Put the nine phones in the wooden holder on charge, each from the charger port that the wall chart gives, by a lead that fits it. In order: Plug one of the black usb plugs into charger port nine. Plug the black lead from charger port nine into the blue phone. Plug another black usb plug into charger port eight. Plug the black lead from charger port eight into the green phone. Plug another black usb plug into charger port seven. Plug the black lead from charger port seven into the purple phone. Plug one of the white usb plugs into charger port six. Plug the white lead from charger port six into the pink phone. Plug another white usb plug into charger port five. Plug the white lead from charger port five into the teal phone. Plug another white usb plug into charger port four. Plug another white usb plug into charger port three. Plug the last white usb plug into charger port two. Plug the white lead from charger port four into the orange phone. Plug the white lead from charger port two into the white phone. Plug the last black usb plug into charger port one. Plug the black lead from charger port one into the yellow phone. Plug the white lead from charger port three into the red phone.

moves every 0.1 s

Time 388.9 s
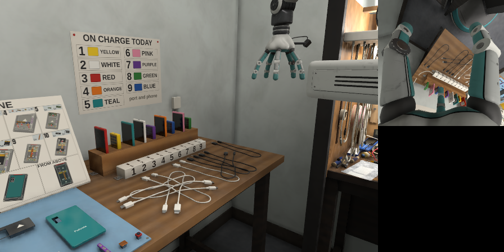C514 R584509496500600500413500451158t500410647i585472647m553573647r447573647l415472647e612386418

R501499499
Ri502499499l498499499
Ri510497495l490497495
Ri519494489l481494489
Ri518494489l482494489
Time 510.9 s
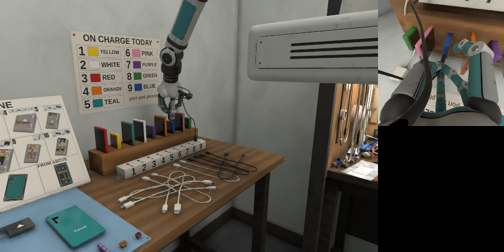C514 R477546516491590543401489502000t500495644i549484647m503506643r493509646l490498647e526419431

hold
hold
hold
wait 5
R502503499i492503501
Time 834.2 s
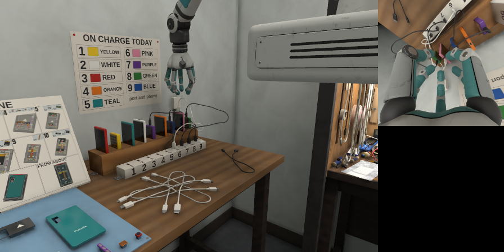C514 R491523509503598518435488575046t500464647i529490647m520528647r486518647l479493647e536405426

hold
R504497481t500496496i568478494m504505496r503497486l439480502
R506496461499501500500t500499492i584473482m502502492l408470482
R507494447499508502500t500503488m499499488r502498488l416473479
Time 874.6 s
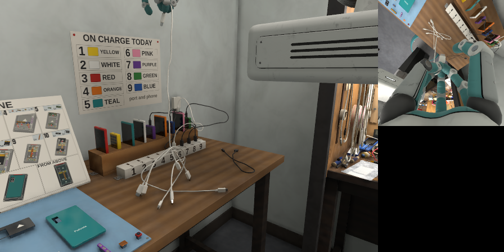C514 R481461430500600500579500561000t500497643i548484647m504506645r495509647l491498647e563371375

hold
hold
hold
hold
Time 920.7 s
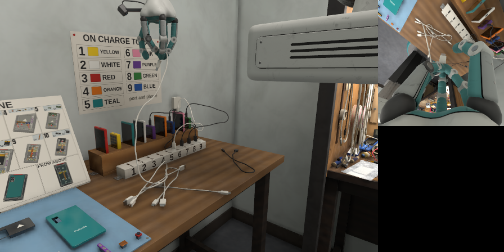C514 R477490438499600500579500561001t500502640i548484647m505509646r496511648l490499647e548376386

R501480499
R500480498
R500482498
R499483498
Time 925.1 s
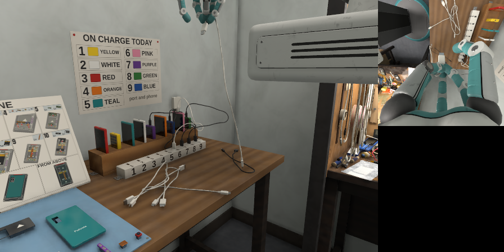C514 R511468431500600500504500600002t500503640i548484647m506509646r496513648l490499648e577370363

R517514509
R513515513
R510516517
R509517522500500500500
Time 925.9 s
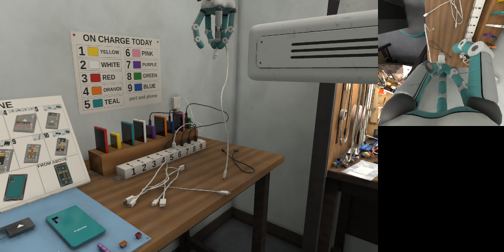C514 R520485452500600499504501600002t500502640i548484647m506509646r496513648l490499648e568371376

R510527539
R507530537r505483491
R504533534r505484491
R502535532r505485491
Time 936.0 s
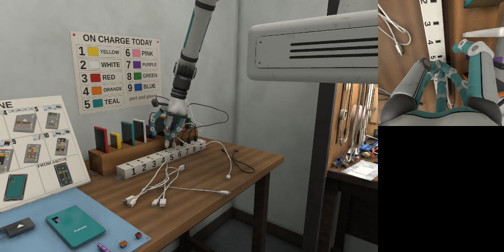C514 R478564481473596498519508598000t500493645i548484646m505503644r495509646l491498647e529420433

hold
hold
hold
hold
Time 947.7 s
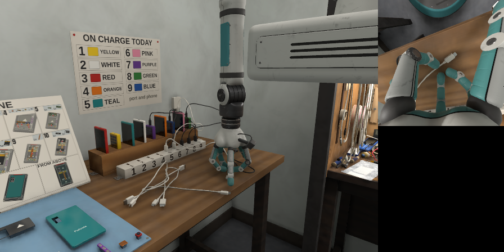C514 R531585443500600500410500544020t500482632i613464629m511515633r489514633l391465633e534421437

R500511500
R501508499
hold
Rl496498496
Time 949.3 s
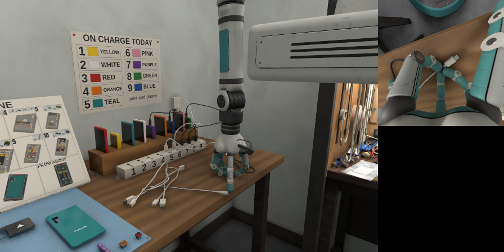C514 R530588443500600501410500544005t500490632i613463629m507509632r493508632l388463630e533424438

Rt500504500r503497500
Rt500505500m497497500r504496500
Rt500505500m496496501r504496501
Rt500505500m499500500r505496502
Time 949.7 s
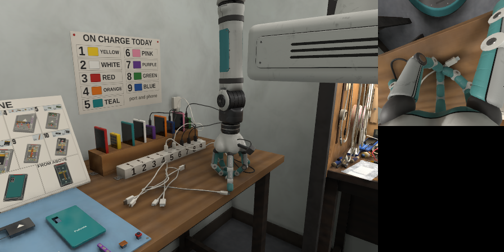C514 R530588443500600501410500544001t500493634i613463629m506507634r494506634l389464631e533424438

Rt500504497i499500501m496497497r504497497l499500499
Rt500506496i497501503m496496496r505496496l500500499
Rl500501500
Rt500506495m496495496l501500500
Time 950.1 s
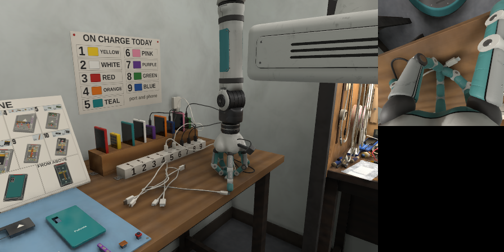C514 R530588443500600501410500544000t500494634i610464632m505507633r494506634l390465632e533424438

Ri498501502r505495496l501500501
Rt500507494r506495495
R502501499i498501502m495494495r506494495l502501502
R502495499t500508494r506494494
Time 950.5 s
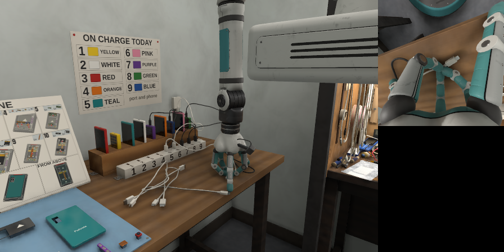C514 R530588443500600500410500544000t500494634i609465633m505506633r494506634l390465632e533424438

R502488499t500508493i498500501m495493494l503501503
R501477499t500509493i498500501m494493494r507493493
R501469499t500509492i497501502l503501502
R501466499i494502505l504501503
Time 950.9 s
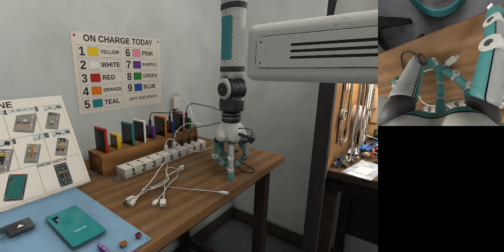C514 R530578443500600500410500544000t500494634i606466635m505506633r494505634l396466637e535415434

R501468500t500510491i494502504m494492493r507492492l504501503
R501479500t500511490i494502504m493492492r508492491l502500501
Rt500510491i497501502m494492493r507492492l501500500
Rt500509492m494493493r507493493
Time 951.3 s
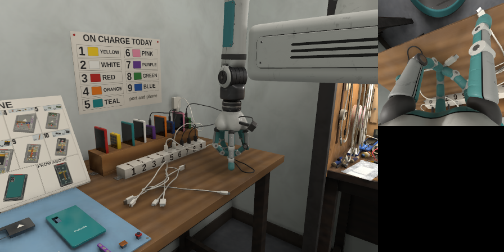C514 R531571443500600500410500544000t500494634i596469642m505506633r494505634l403468642e538407430

Ri503499498l498500499
Rl497499498
hold
hold
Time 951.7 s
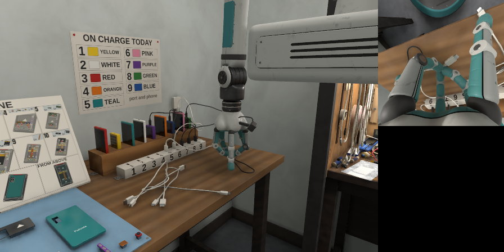C514 R531571443500600500410500544000t500494634i597468642m505506633r494505634l401468641e538407430

hold
Rl501500500
hold
Ri503499498r500503504l502501501
Ri505499497r494511507l505502502
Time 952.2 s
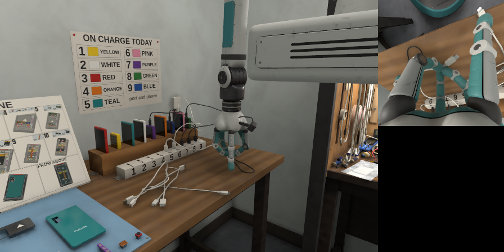C514 R531571443500600500410500544000t500494634i598468642m505506633r494505635l402468641e538407430

Ri504499497r494511507l514505507
Rr494511507l515505507
Rr496507505l515505506
Ri503499498r497505504l515505505
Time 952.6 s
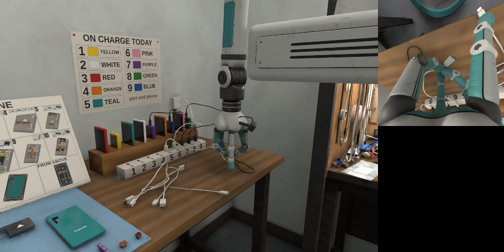C514 R531571443500600500410500544007t500494634i599468641m505506633r488517643l417473648e538407430

Rr497504504l515505504
Rl515505504
Ri501499499l516505503
Rl516505502
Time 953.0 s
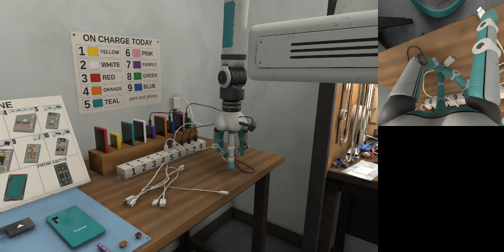C514 R531571443500600500410500544010t500494634i602467639m505506633r485521646l434479652e538407430

Ri499500501l515505501
Ri497501502l513504501
Rl512504501
Ri501500499r504495501l511503501
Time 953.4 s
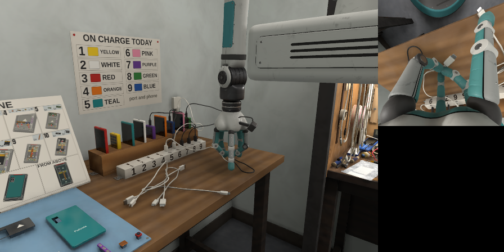C514 R531571443500600500410500544010t500494634i598468641m505506633r485521646l450484654e538407430

Rl511503500
Rr504495500l512504499
Ri506498496r504495500l512504499
Rr504494500l511504499
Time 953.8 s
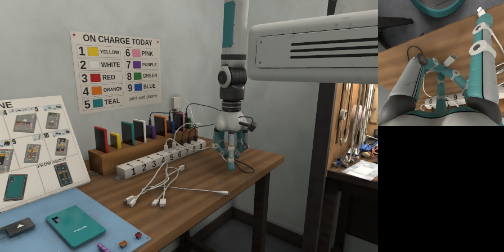C514 R531571443500600500410500544006t500495634i598468641m505506633r489516647l463488654e538407430

Rl510503499
Ri501500499r504494499l511504498
Rl511504498
Ri498501501l511504497
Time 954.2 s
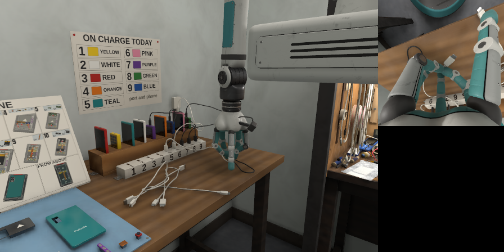C514 R531571443500600500410500544000t500496633i601467639m505507633r493510647l475492652e538407430

Ri495501503l511503497
Ri494502503l511503496
Ri494502503l511503496
Ri495502502l509503496
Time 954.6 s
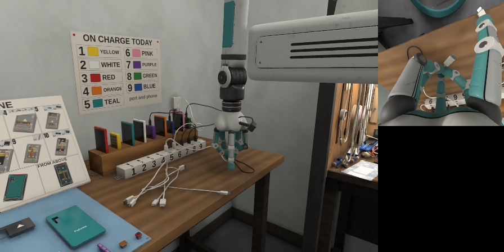C514 R531571443500600500410500544000t500496632i595469642m505506633r493510647l486494649e538407430

Ri494502502
Ri494502502
Ri494502502
Rt500504501i494502502m506509505
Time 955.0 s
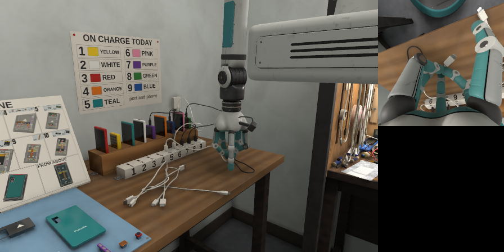C514 R531571443500600500410500544000t500496632i588471645m505506633r493510647l488495648e538407430

Rt500502505i485505505m507509507
Rt500501505i485505505m508510507
Rt500496507i485505504m502502504
Rt500493508i485505503m496495500
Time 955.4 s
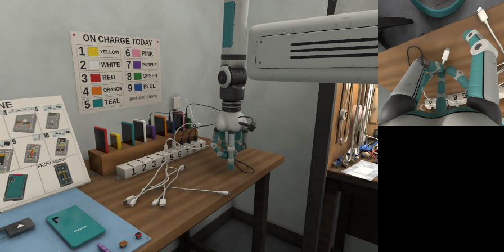C514 R531571443500600500410500544006t500498638i572477650m511515640r494510647l489495648e538407430

Rt500490509i486504502m496495500l503502499
Rt500496503i488504502m496495500
Rt500499500i489503502m496495500
Ri490503502m496495500
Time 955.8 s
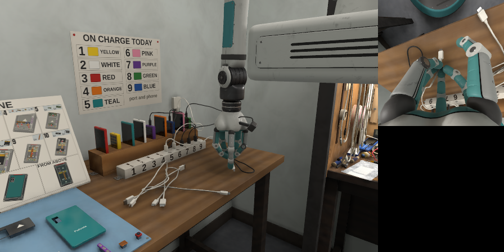C514 R531571443500600500410500544005t500493643i559481652m507510641r494510647l489496648e538407430

Rt500499500i490503501m496495499
Rt500496503i489504501m497497501
Rt500494505i489504500m498499502
Ri489504500m499500502
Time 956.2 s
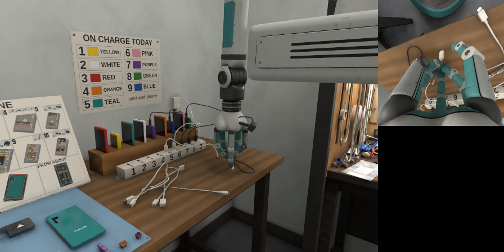C514 R531571443500600500410500544004t500490645i545485653m505506642r494510648l488496649e538407430

Ri489504500m501502503
Ri489503500m502504503
Ri489503499m502504503
Ri491503497
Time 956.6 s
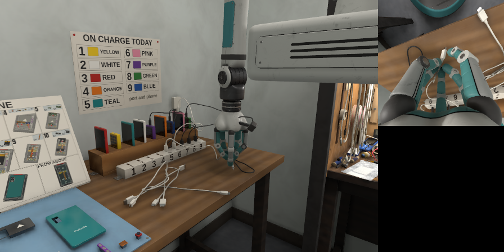C514 R531571443500600500410500544008t500488646i533489653m508508645r494511648l488496649e538407430

Ri488504498
Ri490503498
Ri492503499
Ri490503498
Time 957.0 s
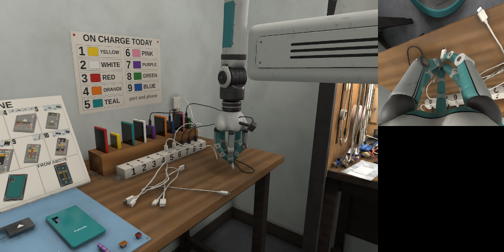C514 R531571443500600500410500544008t500488646i522493651m508509646r494511648l488496648e538407430

Ri490503497
Ri490503497
Ri492503497
hold
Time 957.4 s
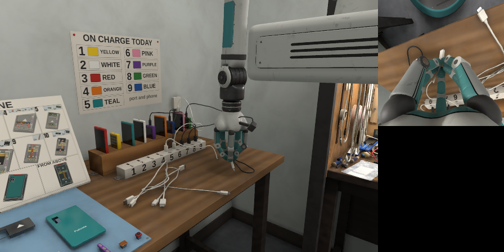C514 R531571443500600500410500544009t500488646i513496648m508509646r494511648l488496648e538407430

hold
Ri497501499
Rt500518491i487504492m491489492r507488492l511504493
Rt500520488l513504492
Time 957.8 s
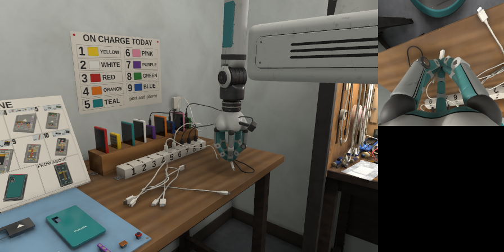C514 R531571443500600500410500544003t500492645i510497647m506508645r494509646l490496647e538407430

Ri487504492m492489492r507488492
Ri487504492m492489492r508488492l512504492
Rm492489492
hold
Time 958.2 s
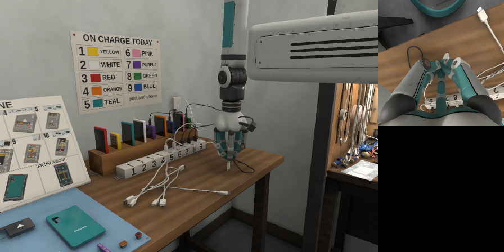C514 R531571443500600500410500544002t500493645i510498646m505508645r495509646l490497647e538407430

Rl513504492
hold
hold
hold
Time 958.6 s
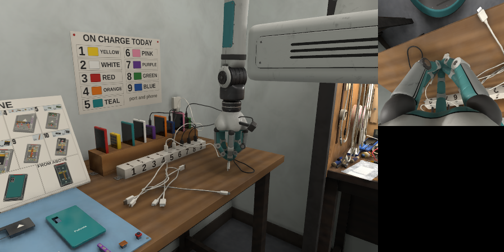C514 R531571443500600500410500544002t500493645i510498646m505507645r495509646l490497647e538407430

hold
hold
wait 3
Ri506497500l512504492
Rl513504492
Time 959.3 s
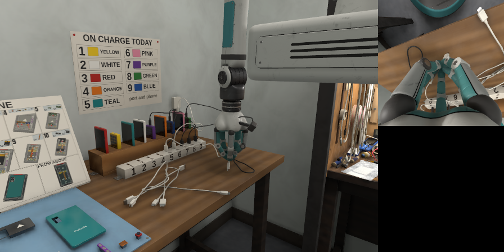C514 R531571443500600500410500544002t500493645i511497647m505507645r495509646l490497647e538407430

Ri506497500
Ri506497500
Ri506498500m491490491
Ri506498500r507488491l514503492
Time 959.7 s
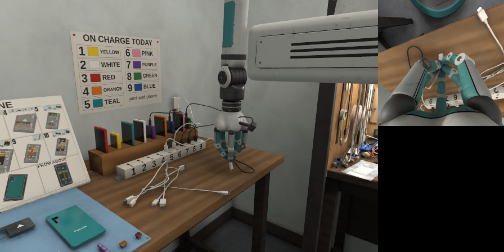C514 R531571443500600500410500544001t500493645i519494646m506507645r495509646l491498646e538407430

Ri506498499l514503492
Ri506498499m491490491
Ri506498499
Ri508498500
